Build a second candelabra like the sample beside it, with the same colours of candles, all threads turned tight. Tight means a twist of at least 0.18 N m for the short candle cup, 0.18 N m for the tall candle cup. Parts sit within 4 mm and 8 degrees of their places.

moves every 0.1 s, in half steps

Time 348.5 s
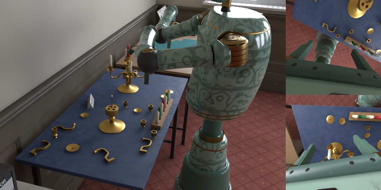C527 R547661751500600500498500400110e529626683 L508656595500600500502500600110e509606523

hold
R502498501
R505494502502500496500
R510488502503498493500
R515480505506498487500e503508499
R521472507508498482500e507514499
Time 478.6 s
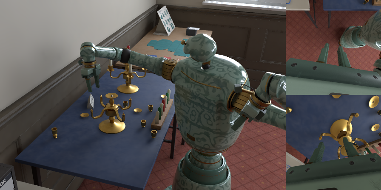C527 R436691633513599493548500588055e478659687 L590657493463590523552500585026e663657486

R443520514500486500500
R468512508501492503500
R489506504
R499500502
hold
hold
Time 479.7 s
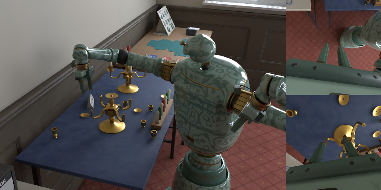C527 R428694631512599494544500590055e474659680 L588657489463590523553500585026e662657482

B521511500
B524512500
B527513501
B528514501
B528514500
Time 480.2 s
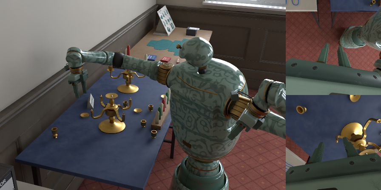C527 R422694618512599494544500590055e468659666 L583657476463590523552500585026e656657469

B527514500
B526513500
B525512500
B523511500
B520510500
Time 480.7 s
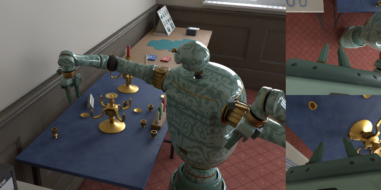C527 R416694604512599494544500590055e461659653 L576657463463590523552500585026e650657456

B516508500
B512506500
B507504501
hold
hold
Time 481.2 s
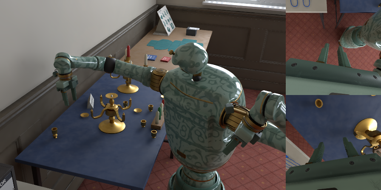C527 R414694598512599494544500590055e459659647 L574657457463590523552500585026e647657450

hold
hold
hold
hold
hold
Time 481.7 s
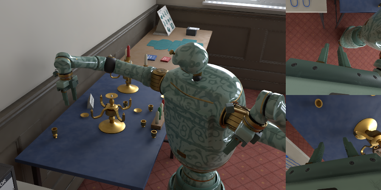C527 R414694598512599494544500590055e459659647 L574657457463590523552500585026e647657450

R478512510500494500500
R451528515500488500500
R431550517501482503500
R424568514502476505500
R425582510502474510500
